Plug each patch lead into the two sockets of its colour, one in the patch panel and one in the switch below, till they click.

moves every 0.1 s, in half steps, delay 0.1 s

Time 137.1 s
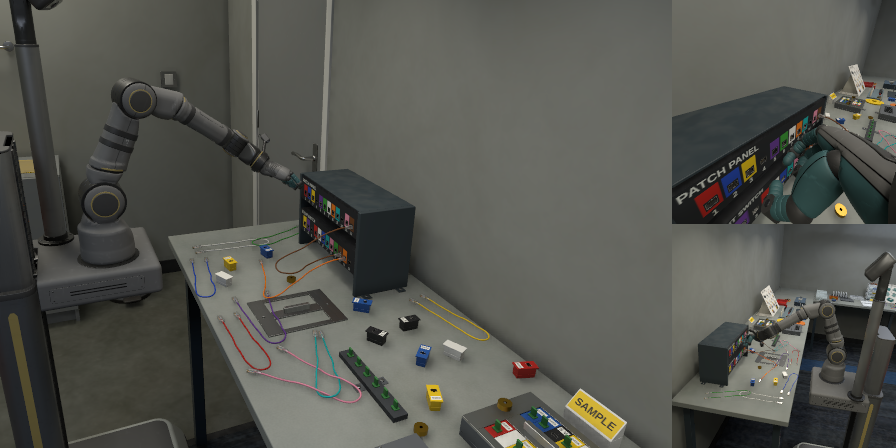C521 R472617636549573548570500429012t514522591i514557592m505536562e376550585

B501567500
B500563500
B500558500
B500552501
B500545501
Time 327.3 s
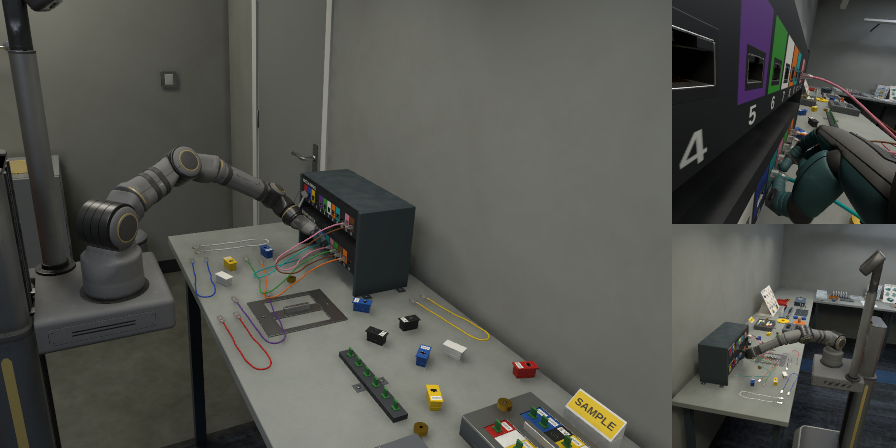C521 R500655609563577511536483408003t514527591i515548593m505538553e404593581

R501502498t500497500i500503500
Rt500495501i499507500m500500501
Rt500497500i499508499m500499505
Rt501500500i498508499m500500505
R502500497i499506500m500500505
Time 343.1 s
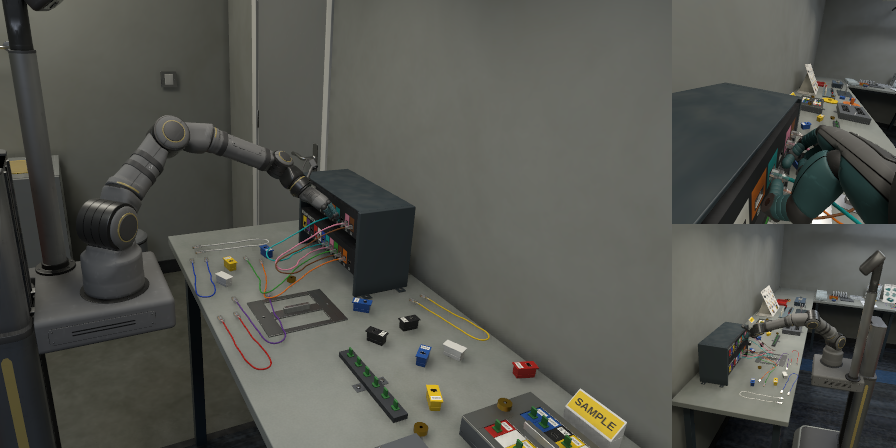C521 R506629597559577523542495410009t514524591i515553591m505537556e401571571

Rt500501500m500500505
Rm500500504
hold
Rm500500502
R497492498
R489478495
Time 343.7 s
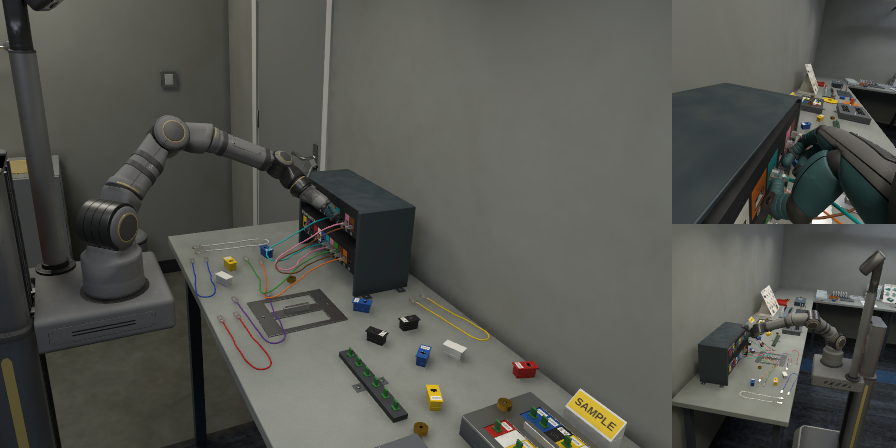C521 R506628597559577523542495410008t515524591i515554592m505536562e401571571

R477462487t500498500i499502500
R464450478
R448442459
R436440434
R435448411t500499500
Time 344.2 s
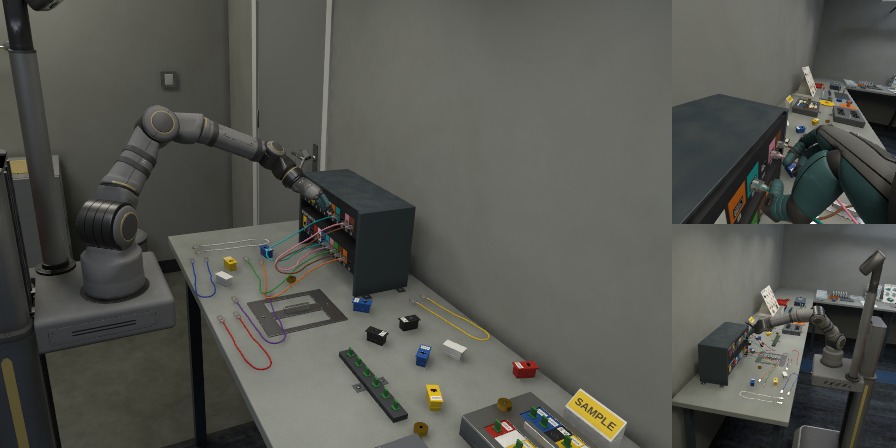C521 R498619591559577524543495410011t514523591i514556592m505536562e393562565

R443458395
R459472401
R471482419
R482490444
hold
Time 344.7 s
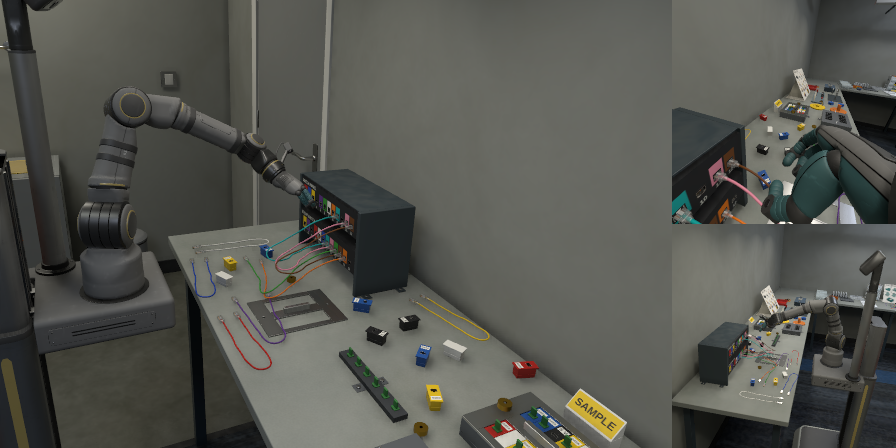C521 R489612574559577524543496410012t514522591i514556592m505536562e385551549

hold
hold
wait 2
R499496497
R496486495
R491470489e501486460
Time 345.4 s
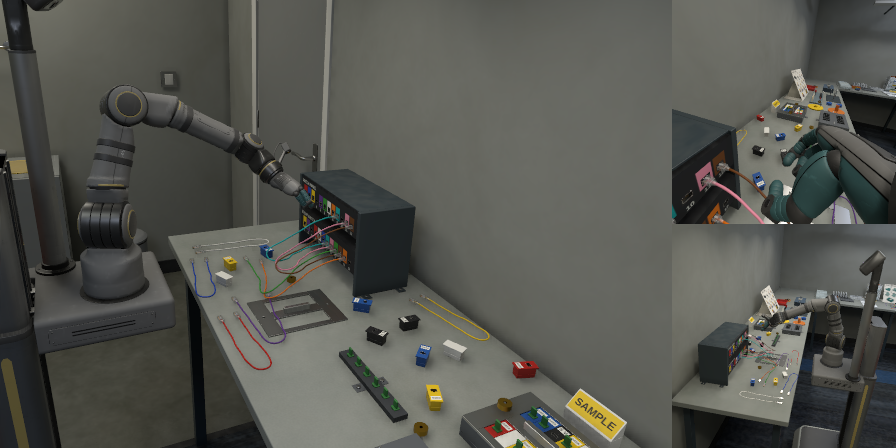C521 R489612572559577523542495410012t514522591i514556592m505536562e385550547

R485456480e501480435
R479446471
R478442461502498501500
R478444454
R483454447502498504500e532496372
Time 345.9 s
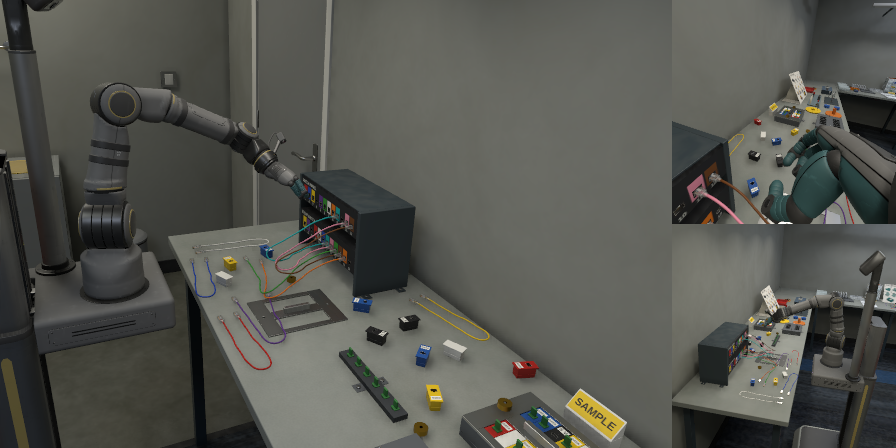C521 R485602568559577524543496410012t514522591i514556592m505536562e386546529

R488468443501500506500e544508372
R491486446500500507500e556522376
R498502450500498507500e564534386
R501514457500498507500e565542402
R503522468500498507500e563544419
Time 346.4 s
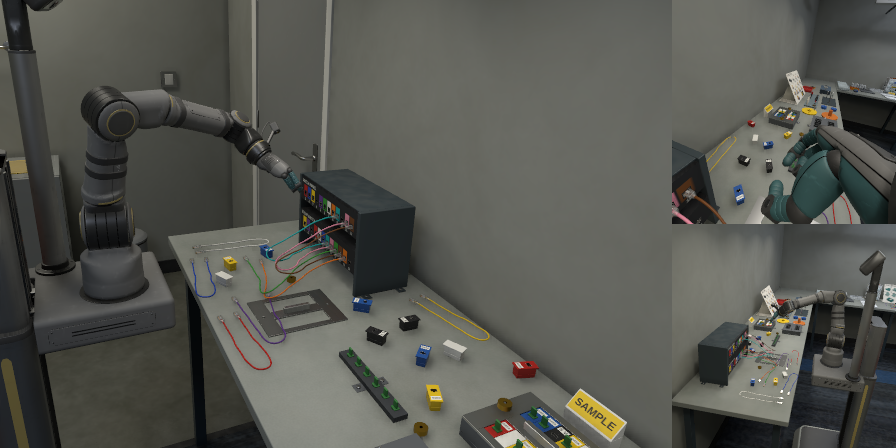C521 R482598557555579525544498410012t514522591i514556592m505536562e397550505

R504524476500498507500e556542439
R503522485500498507500e545536458
R501516491e530524474
Re515512489
hold
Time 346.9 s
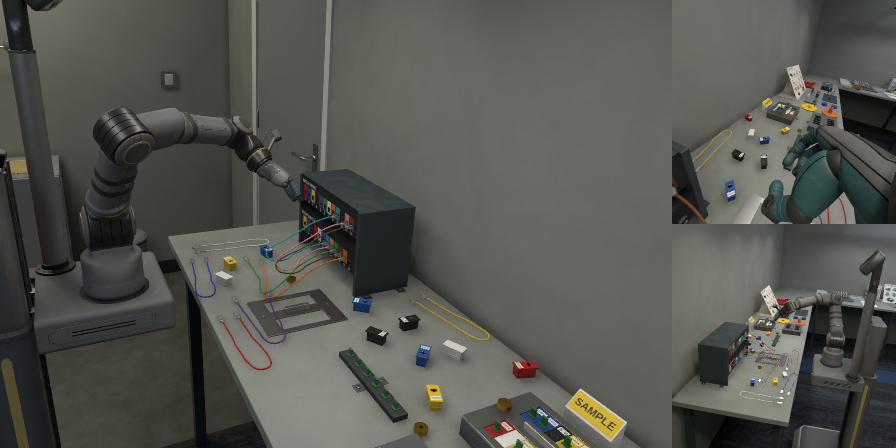C521 R482602553551582526545500411012t514522591i514556592m505536562e405557496

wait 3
R502500501
hold
hold
R491514523500490500500
R479528551501478498500
R466546586504462498500
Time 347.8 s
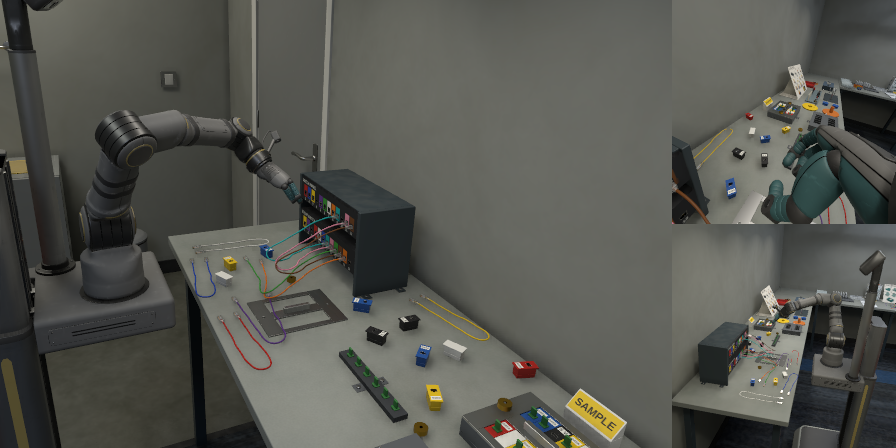C521 R481604556550582528549500413012t514522591i514556592m505536562e406557496

R458556607506450499500
R452564620507444497500
R448566625507442497500
R448568629507440497500
R446570632507438497500
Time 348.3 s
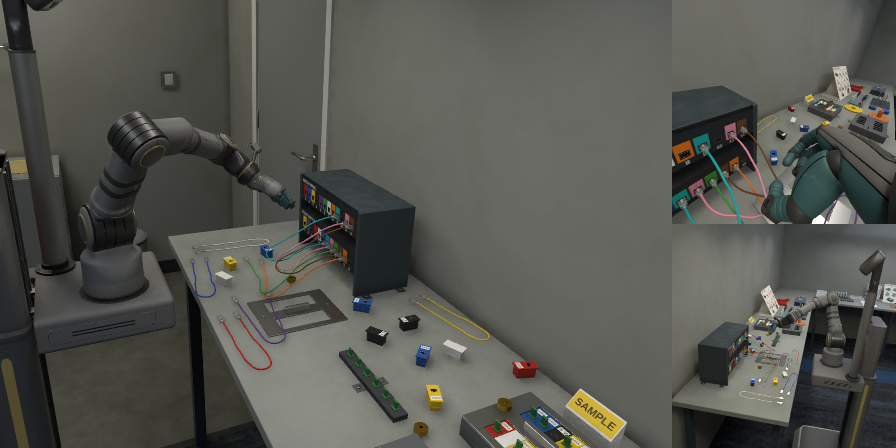C521 R471616580538579548577501436012t514522591i514556592m505536562e411558501

R445572637507436497500
R444574638508434498500e555520557
R444574638507434500500e565532561
R447574638507436500500e572546564
R447572634507438497500e572556569
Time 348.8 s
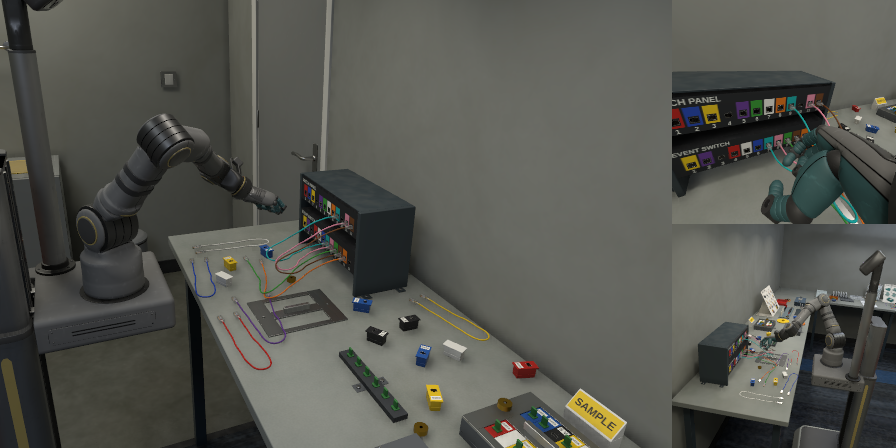C521 R461629605516577562596502472012t514522591i514556592m505536562e419560510

R449570630507440497500e571564570
R451566624507442497500e563570570
R457560616507446497500e556570567
R465550593504456498500e542562555
R476536566504468498500e528546541
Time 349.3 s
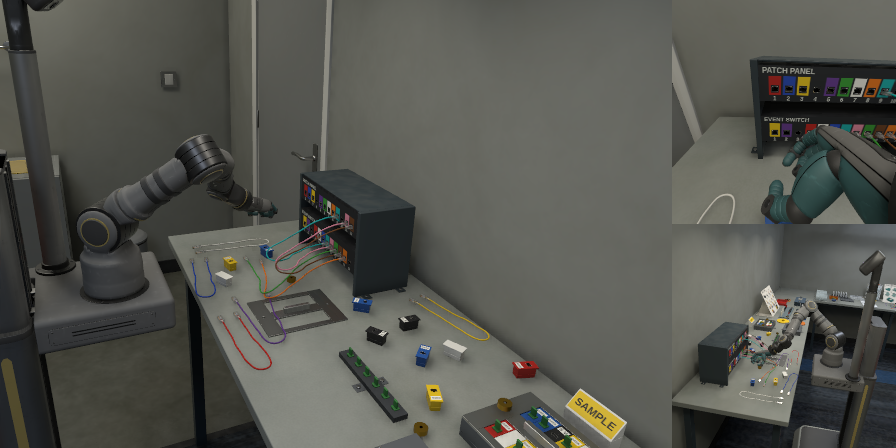C521 R449644633489574566599501515012t514522591i514556592m505536562e434575527

R487520537
R495508518
hold
hold
hold
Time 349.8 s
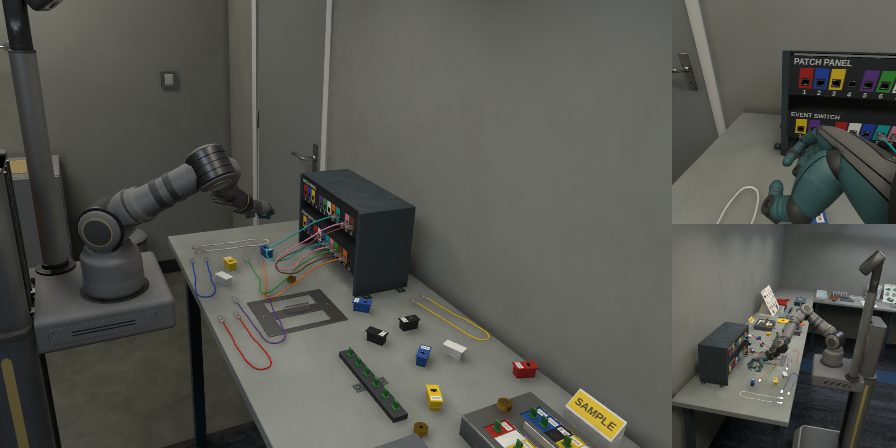C521 R447646638485573566597500522012t514522591i514556592m505536562e436578530

hold
hold
hold
R502498497
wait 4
R504516481
R510536461
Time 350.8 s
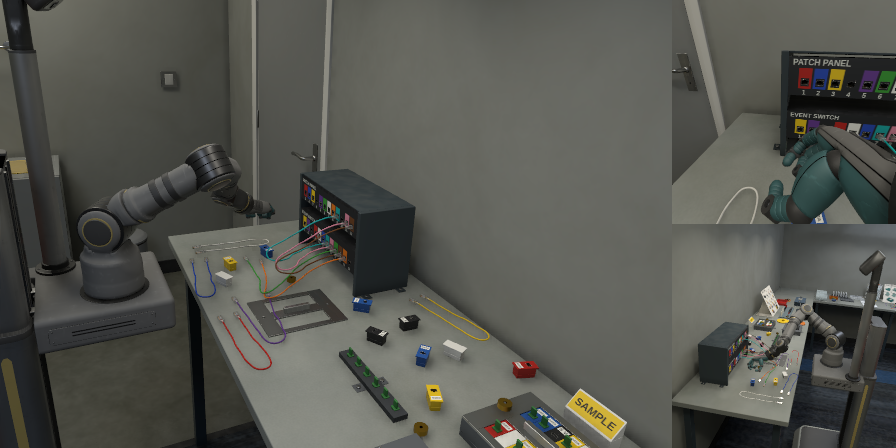C521 R447646638485573566597500522012t514522591i514556592m505536562e436578529

R517558436
R520570421e524544441
R521580413e524556429
R521586410
R518582420
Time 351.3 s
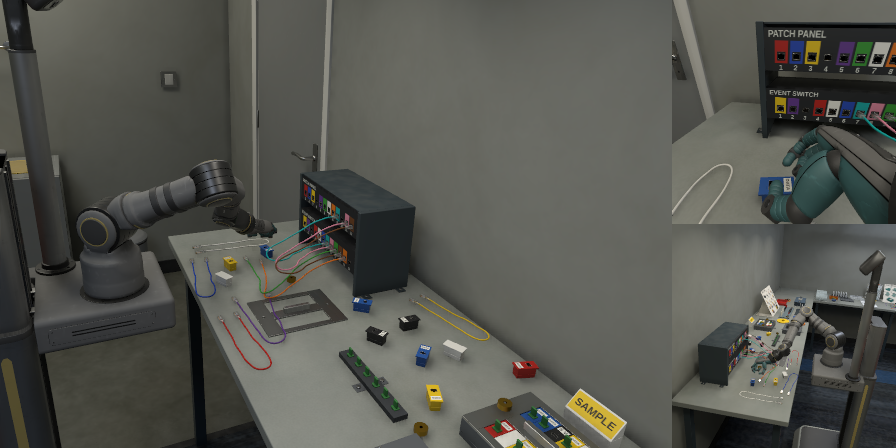C521 R451661622485573566597500522012t514522591i514556592m505536562e441587518

R514576434
R507564461
R503554485
R501540498
R499528504
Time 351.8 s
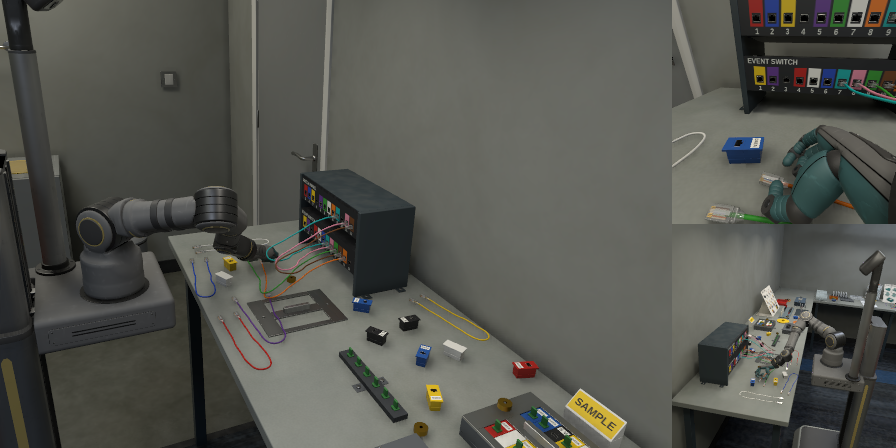C521 R452674615485573566597500523012t514522591i514556592m505536562e443597512

R501516503
hold
hold
Ri500501500
Rt500505500i501495500
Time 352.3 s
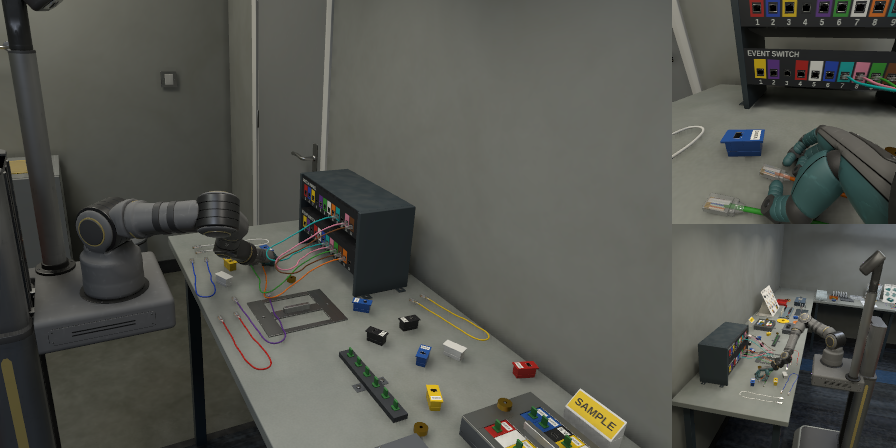C521 R452675615485573566597500522012t515522591i514556592m505536562e443598512

hold
hold
Ri500495500
Rt499503500i500495500
Ri500495500
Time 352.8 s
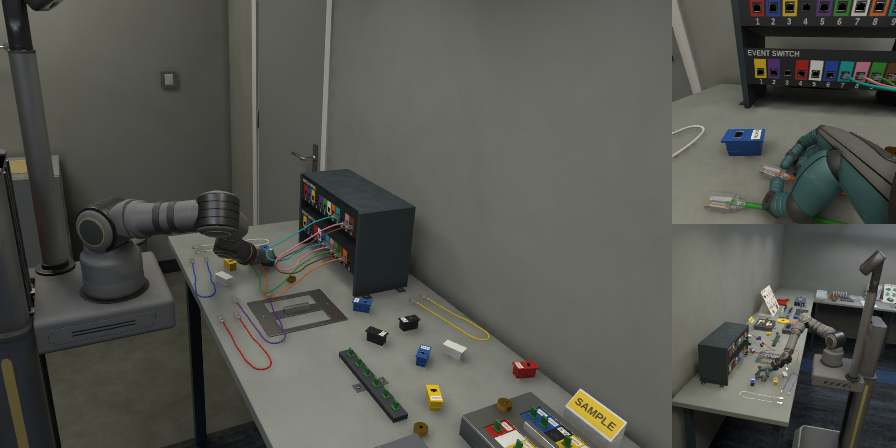C521 R452676615485573566597500522004t515526591i515549592m505536562e443598512

Rt499503500i501495500
Rt500502498i501497498
Rt500509495i502491494m500500498
Rt501515491i503485490m500500497
Rt501515492i503486491
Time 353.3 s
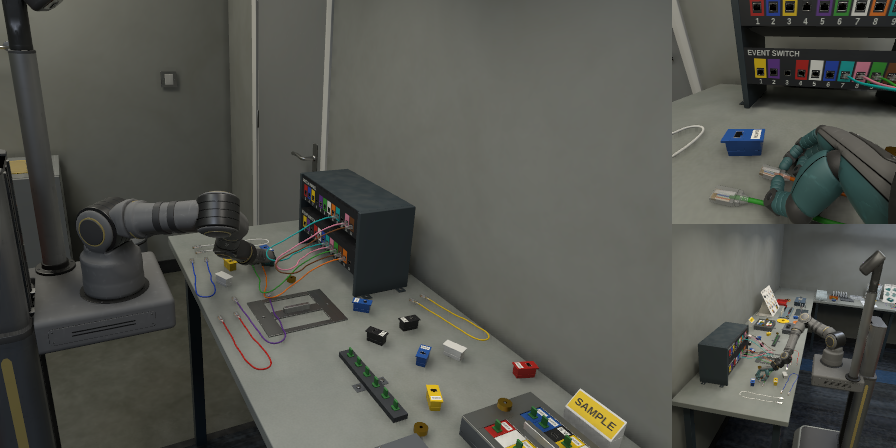C521 R452676615485573566597500522002t515527590i516547591m505537561e443598513

Rt501516492i503485491m500500497
Rt501517491i503485490m500500497
hold
Ri503484489m500500497
hold
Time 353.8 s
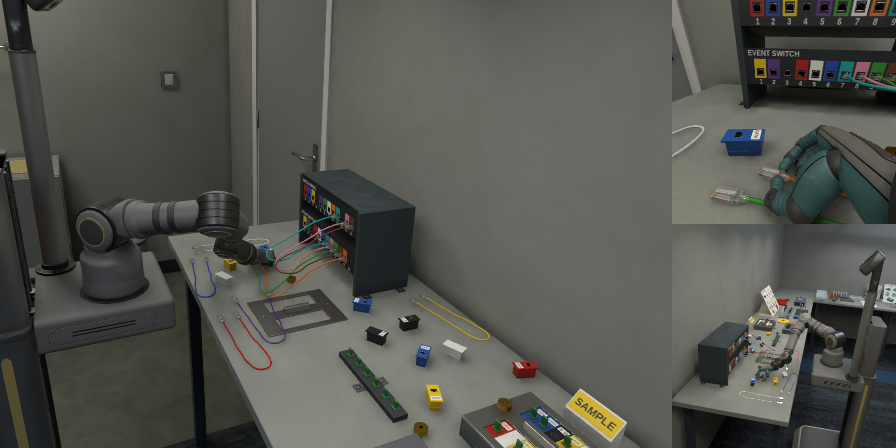C521 R452676615485573566597500522002t515527591i516546592m505537557e443598513

R500498500
R500484500t501518490i503484489m500500498
R502464501
R503430499503504499500t501514493i502487492m500500498e484448491
R507398497503510499500t501509496i502491495m500501498e473424486
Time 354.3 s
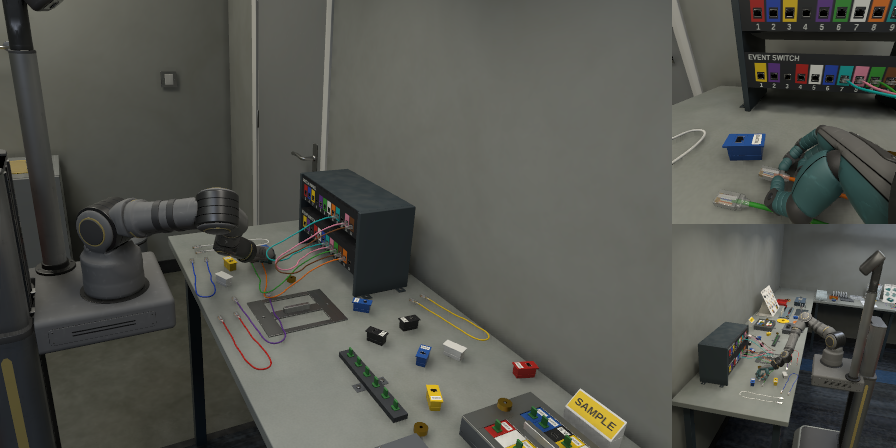C521 R453671615485573567598500522002t515527591i516546592m505537554e442594512

R509370494504516498500e460404484
R513352492505522496500e445388484
R514340490506526495500e431384484
R514334490506528495500t502511494i497491494e418386485
R514330490509530494500t502513493i496489493e408394485
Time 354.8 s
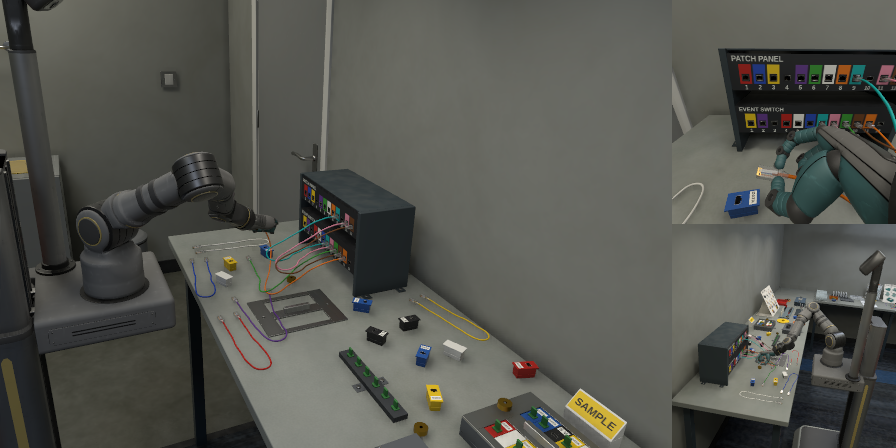C521 R456641614497571571600497507002t514527591i520546593m505538552e431573509

R517332490509534494500t503514492i499487491e406408489
R518356488512542494500t503516491i503486490
R525388485513550492500t503517491i503484489
R531430483515562489500t503518490i504484488
R540462481519574486500
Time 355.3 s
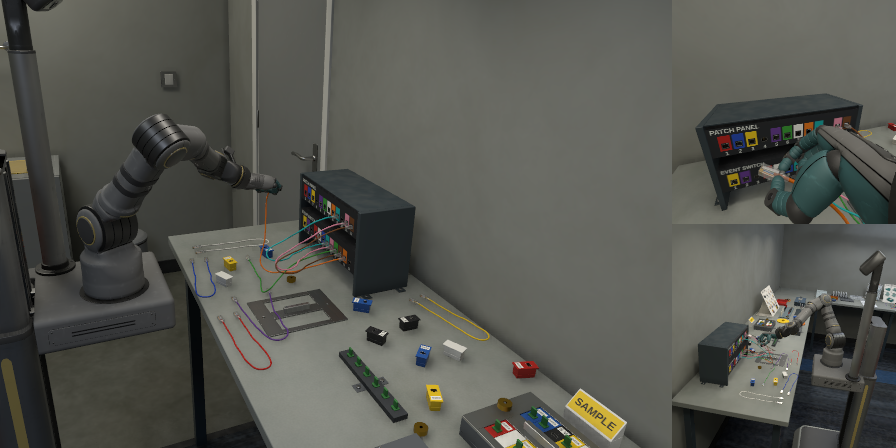C521 R461614611523565573597492476002t515527591i516546593m505538552e417558509

R544484479520582485500e500486595
R546494478524586483500e518504605
R549502478524590483500e538528611
R552508477524594483500e549548616
R552524480522592481500e555568618
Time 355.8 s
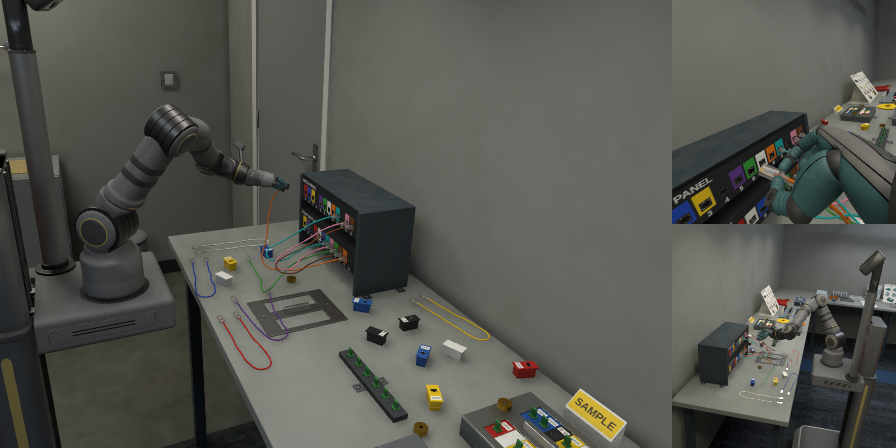C521 R472612606568549554565492425002t515527591i515546593m505538552e420559529

R551542482521588483500e546576617
R552562480517578485500e532576609
R555572480513566487500t502516491i504485490e516570596
R562576477510548490500t501512494i502489493e508556573
R566572478507530493500t501509496i502491495e508546549
